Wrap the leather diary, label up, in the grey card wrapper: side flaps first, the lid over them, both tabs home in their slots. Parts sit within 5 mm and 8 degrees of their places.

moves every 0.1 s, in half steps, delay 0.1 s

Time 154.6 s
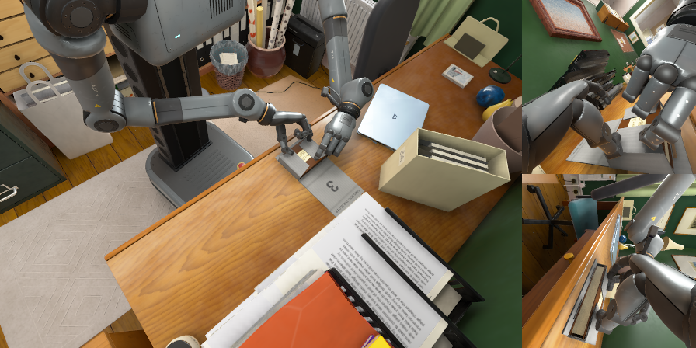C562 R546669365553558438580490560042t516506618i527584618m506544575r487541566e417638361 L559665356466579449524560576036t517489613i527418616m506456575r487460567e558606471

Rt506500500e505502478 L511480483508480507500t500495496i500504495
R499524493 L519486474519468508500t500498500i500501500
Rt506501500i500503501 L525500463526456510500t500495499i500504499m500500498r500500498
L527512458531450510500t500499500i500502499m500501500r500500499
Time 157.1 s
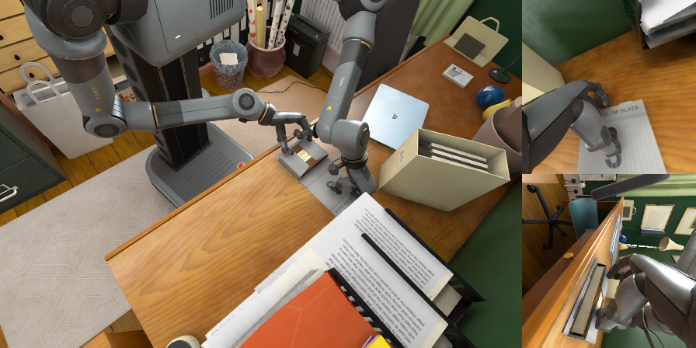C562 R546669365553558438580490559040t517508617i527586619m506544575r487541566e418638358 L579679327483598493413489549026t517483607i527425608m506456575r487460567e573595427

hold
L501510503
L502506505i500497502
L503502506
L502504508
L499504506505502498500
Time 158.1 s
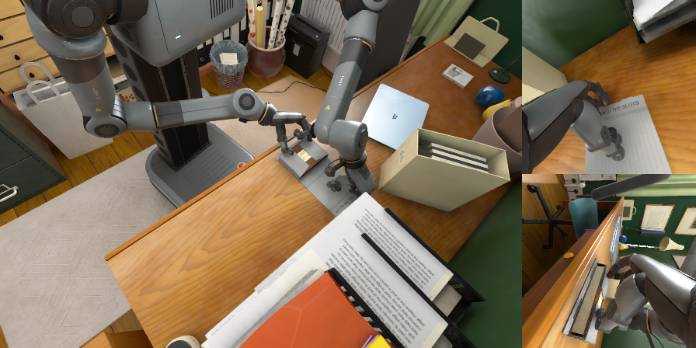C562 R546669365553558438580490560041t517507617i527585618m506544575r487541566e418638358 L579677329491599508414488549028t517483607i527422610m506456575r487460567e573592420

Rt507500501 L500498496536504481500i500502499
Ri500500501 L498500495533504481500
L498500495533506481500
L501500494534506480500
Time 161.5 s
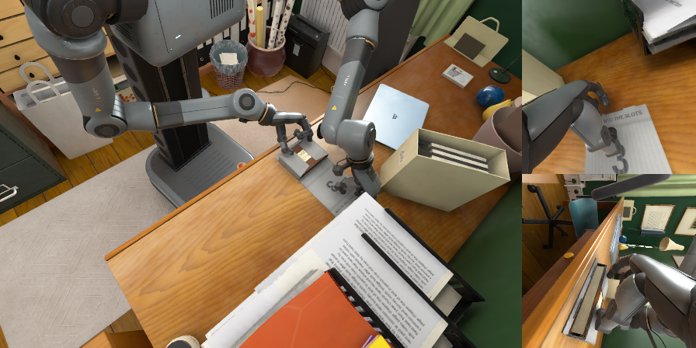C562 R546669365553558438580491560041t517507617i527585618m506544575r487541566e418638358 L582677326483598495414488550027t517483607i527424609m506456575r487460567e574594426

L503516499
L502514501
hold
hold
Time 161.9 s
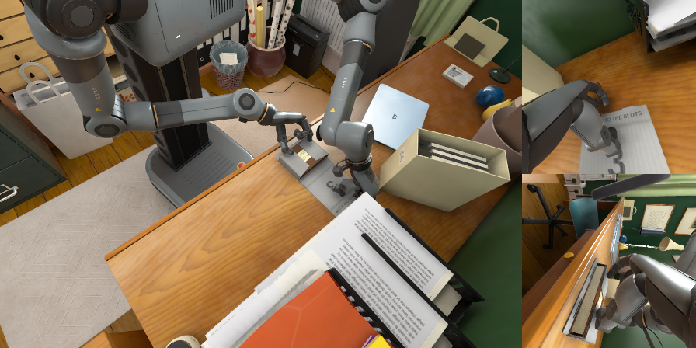C562 R546669365553557438580491559040t517507617i527585619m506544575r487541566e418638358 L582679326483598492414489549026t517483607i527425608m506456575r487460567e573596426

Ri500500501
hold
Li500498502
hold
L499512502
L493510508
L488506514i500498502
L487506516
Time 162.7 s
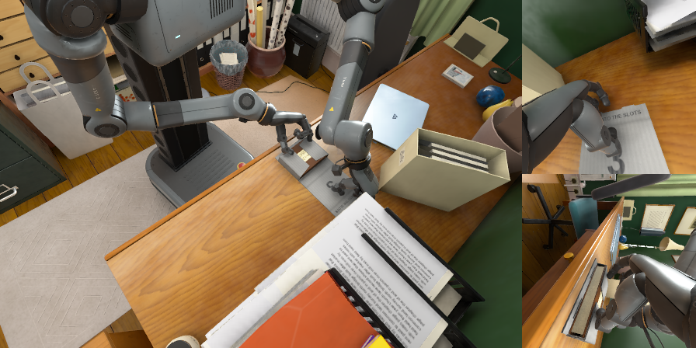C562 R546669365553558438580491559040t517507617i527585619m506544575r487541566e418638358 L581678327483598492414489549027t517483607i527423609m506456575r487460567e573596427

L490508515
hold
L498510504
hold
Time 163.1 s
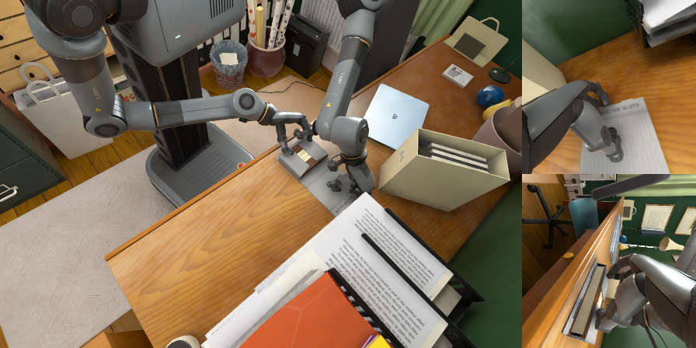C562 R546669365553558438580491559040t517507617i527585619m506544575r487541566e418638358 L579678329483598492414489549027t517483607i527423610m506456575r487460567e573596429

Li500501500
hold
Rt507499500 L497508505
L495508509i500502499
Ri500501500 Li500503499
Ri500501500 Li500505499
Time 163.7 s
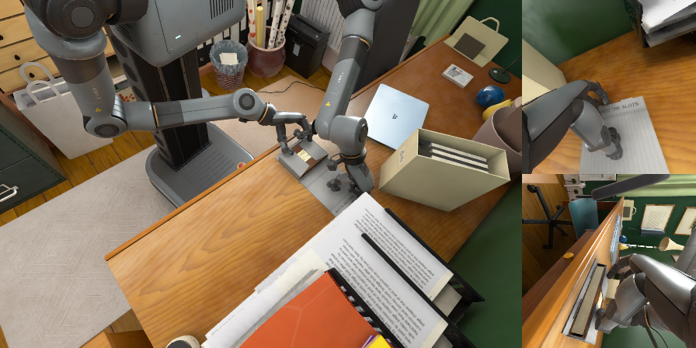C562 R546669365553558438580491559041t517507617i527585618m506544575r487541566e418638358 L578678329483598492414489549029t517483607i527420610m506456575r487460567e573596430

Li499506499
Li499507498
L498510504504500500500i499508498
L499506502517502493500
L497502501528504486500i499509498
Rt507500500 L496502498536506481500e497480443
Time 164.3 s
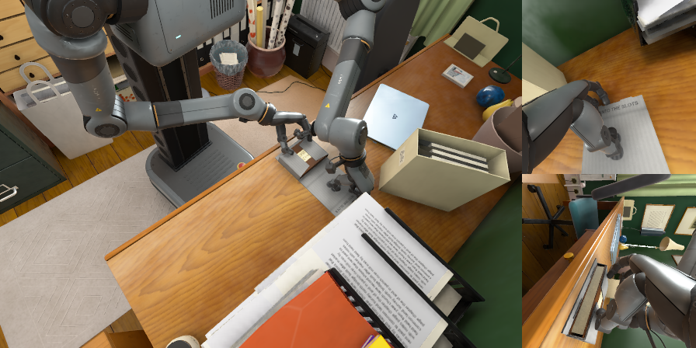C562 R546669365553558438580491559041t517507617i527585618m506544575r487541566e418638358 L579678329487599500414488549028t517483607i527421609m506456575r487460567e573595427

Ri500500501 L496502500537506482500i499510498
L496500500537506482500
L496500500536506481500
L493502501536504481500i499510497
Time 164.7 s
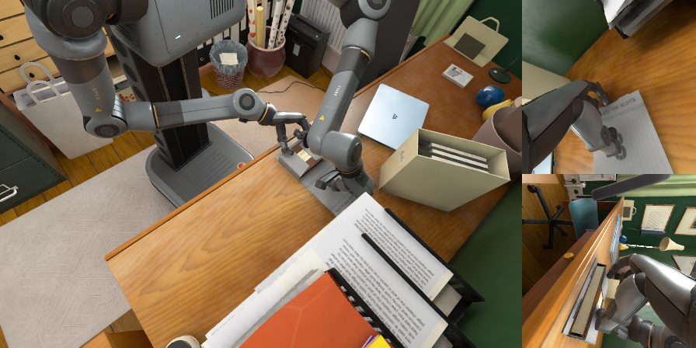C562 R546669365553558438580491560041t517507617i527585618m506544575r487541566e418638358 L579676329503596528414488550028t517483607i527422610m506456575r487460567e570592411

Rt507500501 L493502501537504482500i499510497
L493502501537506482500
L495502502535508482500i499511497e471492445
L495500504528518490500
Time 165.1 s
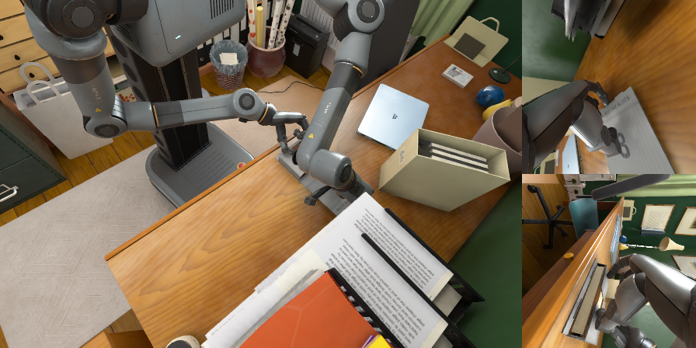C562 R546669365553558438580491560040t517507617i527585619m506544575r487541566e418638358 L579675329518584551414488550027t517483607i527422609m506456575r487460567e563592398

L499496506522528501500i499511497
R501526494 L500492509515534510500i499511497
L499488511508536514500
L499486511506534515500i499511497
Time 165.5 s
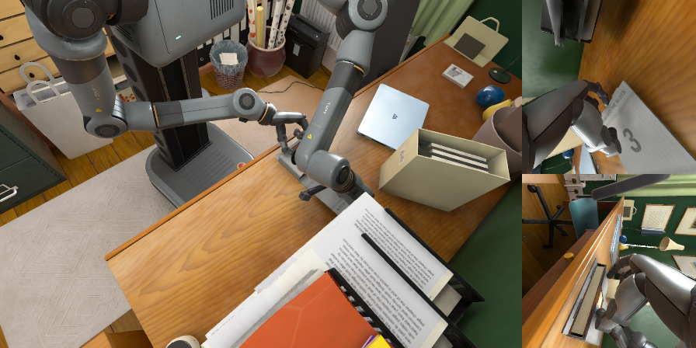C562 R546669365553558438580491559040t517507618i527585619m506544575r487541566e418638358 L580672330527579555426481564027t517483607i527423609m506456575r487460567e565589399

L499486511504532514500
L497494510504520509500
hold
Rt507500500 L494510506504504502500
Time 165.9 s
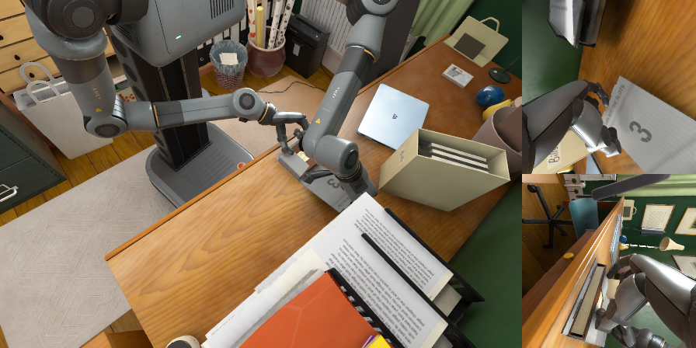C562 R546669365553558438580491559040t517507618i527585619m506544575r487541566e418638358 L581668330531580551439475575026t517483607i527425608m506456575r487460567e570584405

hold
L494506506503506504500i499509498
L501494507500520512500
L506478510498534520500i499508498e531460547
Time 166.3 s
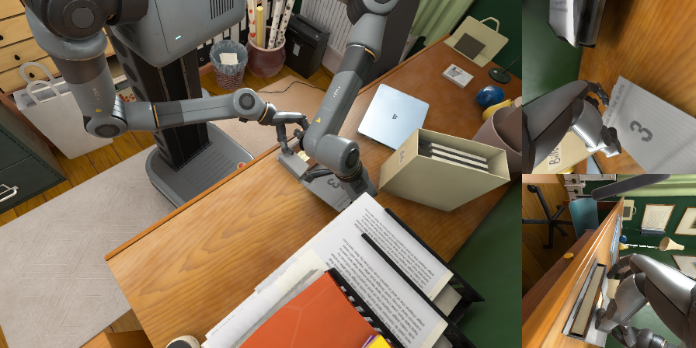C562 R546669365553558438580491559040t517507617i527585619m506544575r487541566e418638358 L581667330531582549445474579026t517483607i526426608m506456575r487460567e572583407

L503462515497538530500e536446563
L497452521498536538500i500505499e533444568
L489446528499526540500i500503499
L479444534499516540500i500502500
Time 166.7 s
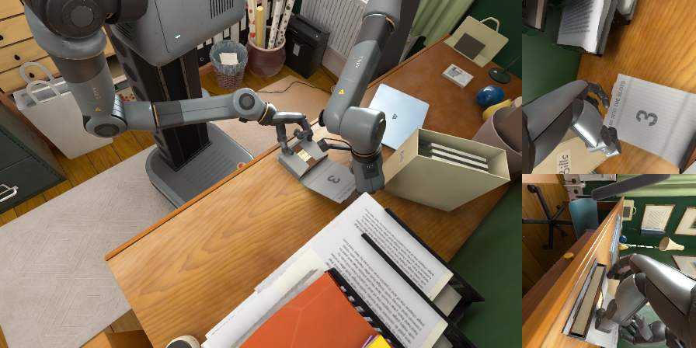C562 R546669365553558438580491560041t517507617i527585619m506544575r487541566e418638358 L580656334521590539473467590024t517483607i526429607m506456575r487460567e579573420

L474450540500508537500i500501500
L469456545501502532500i500499501
L463464546503498529500i500498501
L461472547506498526500i500498501
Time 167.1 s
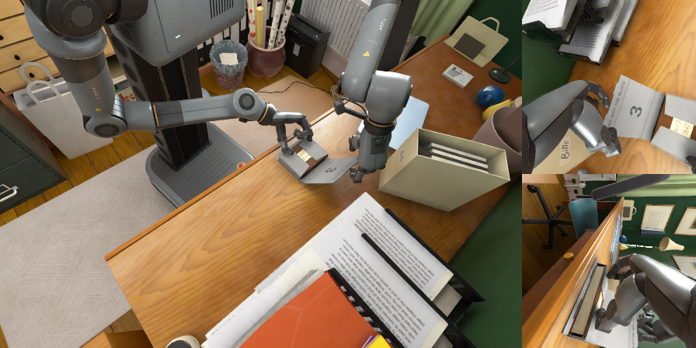C562 R546669365553558438580491560041t517507617i527585619m506544575r487541566e418638358 L572645343500592538484462591025t517483607i526428608m506456575r487460567e581566433

L462480550505496523500i500498500e502474542
Rt507500500e502502492 L462488552504498518500i500498500
L465502556500504512500
L471518557496512507500i500499500
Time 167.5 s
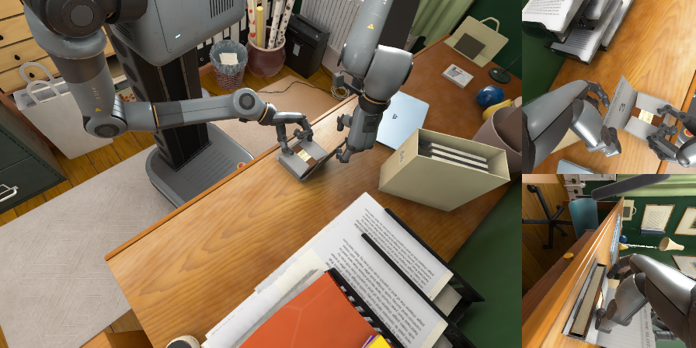C562 R546669365553558438580490560041t517507617i527585619m506544575r487541566e418638358 L564642353488591540488458590026t517483607i527425608m506456575r487460567e581563440

L489530546490526501500i500499501
L506540535489542496500
L521542525488550493500
L528542520486552492500e495498522
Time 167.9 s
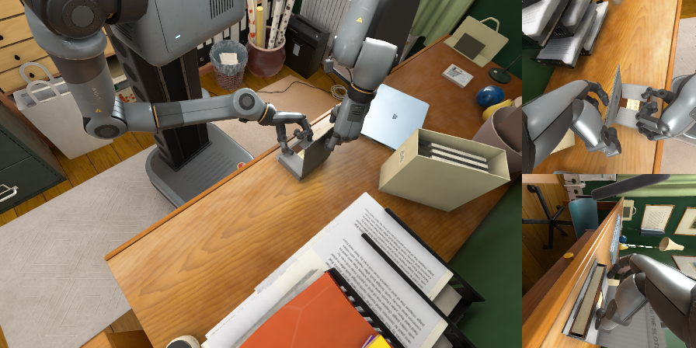C562 R546669365553558438580490560041t517507617i527585619m506544575r487541566e418638357 L563649363500594534514466593027t517483607i527424609m506456575r487460567e579564452

L524538518487552495500e496496516
L516536516489552499500i500501500e498498508
L507534513492552502500
L501530510495552504500
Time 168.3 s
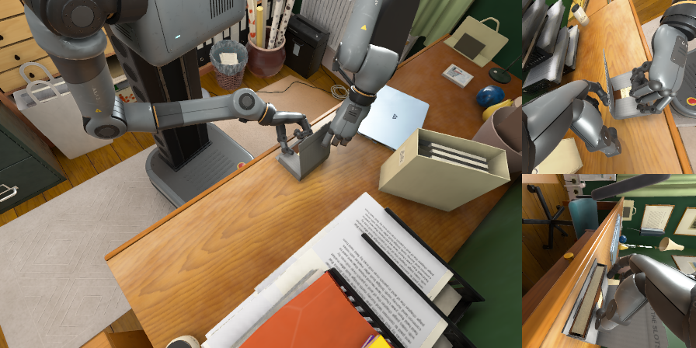C562 R546669365553558438580490560041t517507617i527585619m506544575r487541566e418638357 L567655366513597522549474583027t517483607i527424609m506456575r487460567e579564454

L497524510495548504500
L496518507495540504500
L500512504499524502500
L502506501
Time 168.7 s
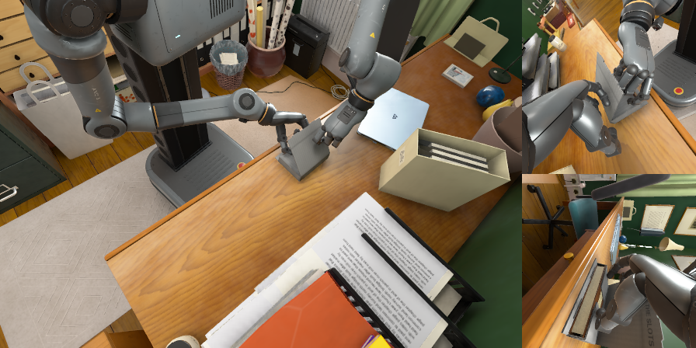C562 R546669365553558438580490560041t517507617i527585619m506544575r487541566e418638357 L566658367516597515571478567027t517483607i527424609m506456575r487460567e579566452

hold
hold
R492522498499482493500
R486520501495460484500 L502506501
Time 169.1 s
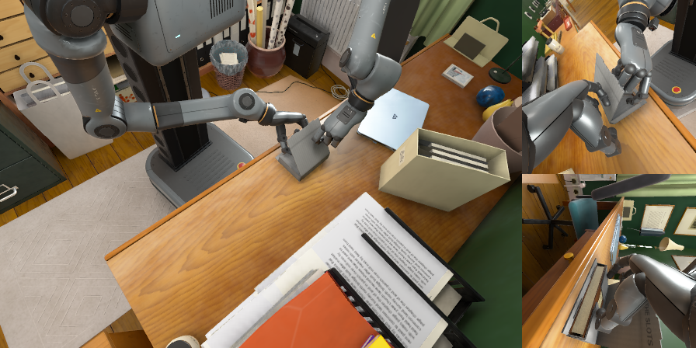C562 R546669365558556440576489564040t516508617i527585619m506544575r487541566e416638355 L566658368516597516571478567027t517483607i527424609m506456575r487460567e579566452

R480524503487448486500 L497510505500500500500
R479526505480444491500i500500499 L492516510
R481528506475448496500 L492518510
R485528503476456498500t509498501 L495516509
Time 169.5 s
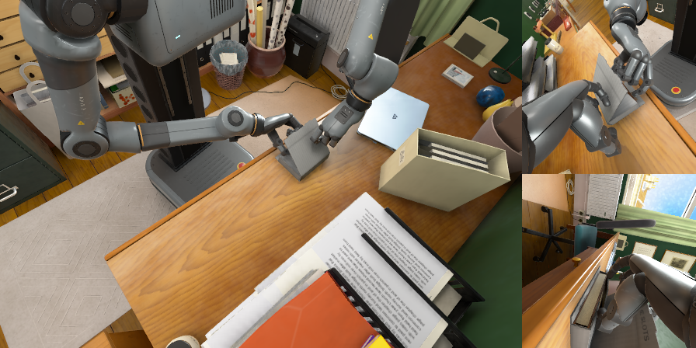C562 R542671367581543460546497589040t515508617i527585618m506544575r487541566e413633336 L565660369516597515571478567026t517483607i527425609m506456575r487460567e579566453

R489524499486472501500 L497516505
R494516499496486503500t510499500 L498518504
R489500508t511499500 L501516503i500499500
R481488519 L501512503
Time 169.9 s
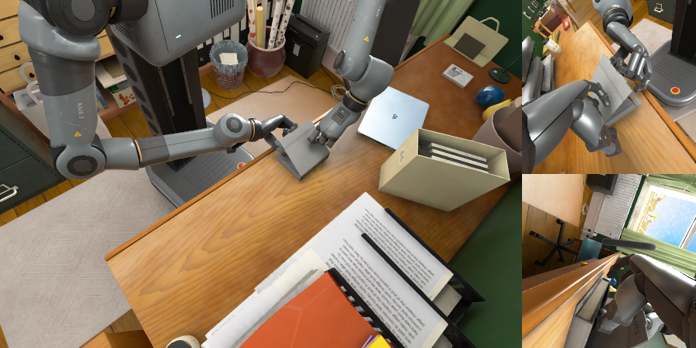C562 R540671369586540467534505594042t517506617i527585618m506544575r487541566e416630325 L564663370516598515571478567026t517483607i527425609m506456575r487460567e579567453

R469488531506502501500t509500500 L498514504
R462496541508506502500t505501500 L497518505
R468496542516520509500t496501500 L494524506
R480492537523536517500t492501500 L493530508i500498501
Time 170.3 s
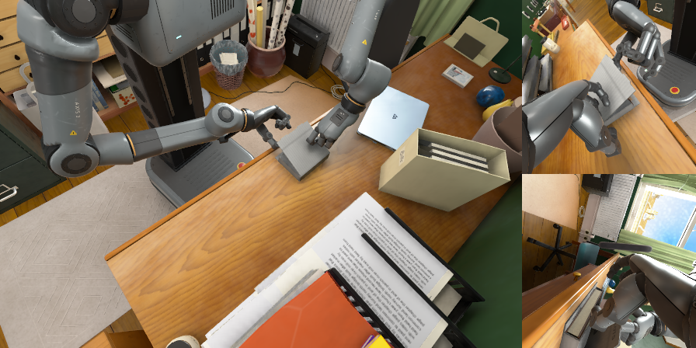C562 R534669375583543466537501593041t526507617i527585618m506544575r487541566e412630327 L563665371516598515571478567026t517483607i527425608m506456575r487460567e579568453

R494482524529546523500 L494526506
R505472507534550525500t496500500 L498520504
R514468483538552530500 L499512502
R519472460538548534500
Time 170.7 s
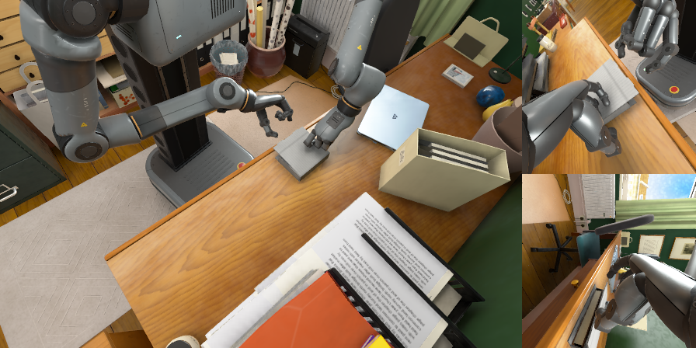C562 R533664377555569453572490569041t518507617i527586618m506544575r487541566e413635341 L563669372516597515571478567027t517483607i527424609m506456575r487460567e579570453

R523494453531528531500
R526516457523510521500
R518532471510502510500
R506536489503500504500
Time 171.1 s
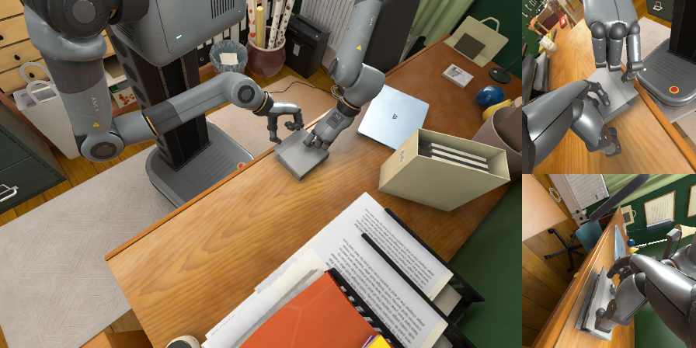C562 R537666369536585460582492557041t517507617i527586618m506544575r487541566e420636340 L563669372516597516571478566027t517483607i527424609m506456575r487460567e579570453

R500526500
R500514500
Li500501500
hold
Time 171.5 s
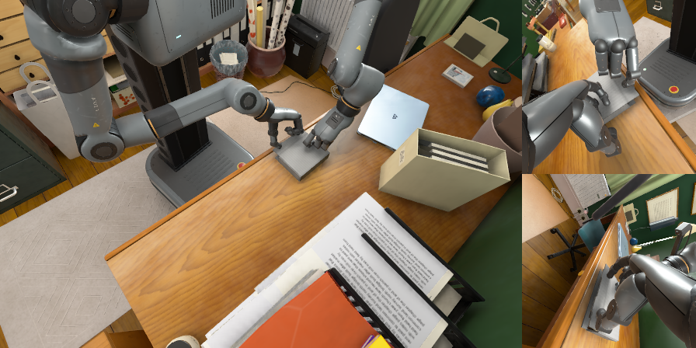C562 R537669369535585460582493557041t516507617i527586618m506544575r487541566e420636340 L563669372516597516571478567027t517483607i527423609m506456575r487460567e579571453

Rt501500500
hold
hold
Rt502500500
L498502499
L498500499
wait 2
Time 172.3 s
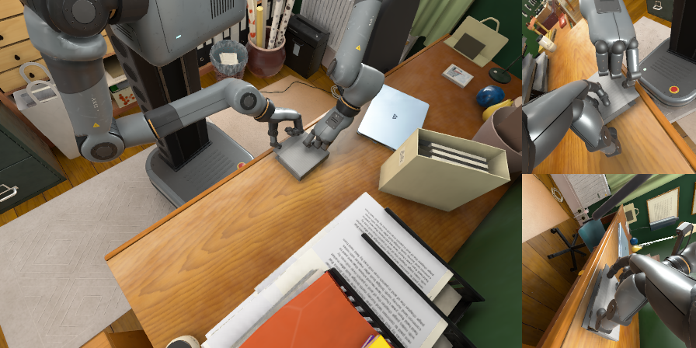C562 R537669369535585460582493557041t516507617i527586618m506544575r487541566e420636340 L562669372516597516571477567027t517483607i527424609m506456575r487460567e579570453

hold
Rt502500501 L500488500t500506505i501495504
L500474500500498500500t500511512i501489512
L500472496501490503500t500514515i501486515e501474503
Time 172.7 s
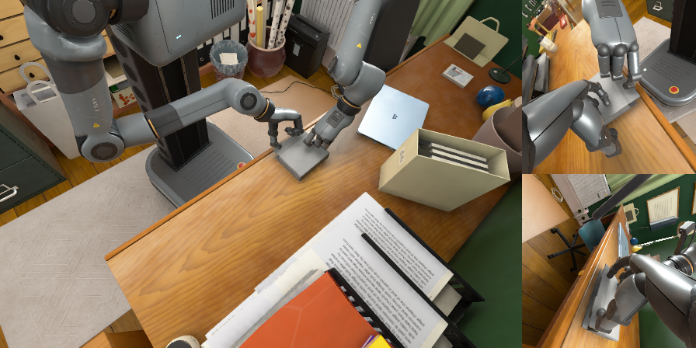C562 R537669369535585460582493557041t517507617i527586618m506544575r487541566e420636340 L562666372516597515571478567035t517489613i527418615m506456575r487460567e579569454

R500506500t502500500 L501480489502480508500t500512510i501491509e501482503
L502488480504466514500i501495503e500496500
Rt503500500 L502498476505456516500e500504500
L503504474504450518500e501504494
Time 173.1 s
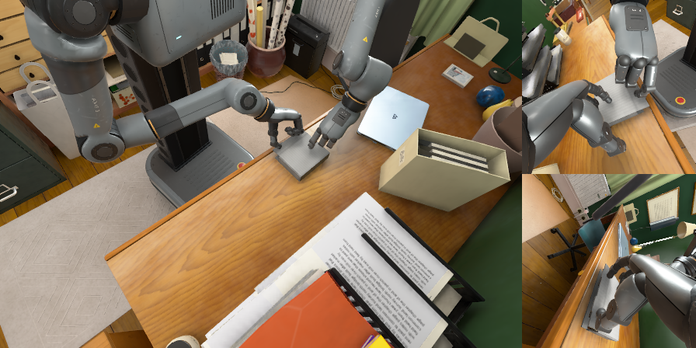C562 R537669369535585460582493557041t517507617i527586618m506544575r487541566e420636340 L562662368503598520555481581052t517500624i528407625m506456575r487460567e579568454

L503506474504448518500
L503504474504448518500
L502504476504450518500
L502506476505450516500
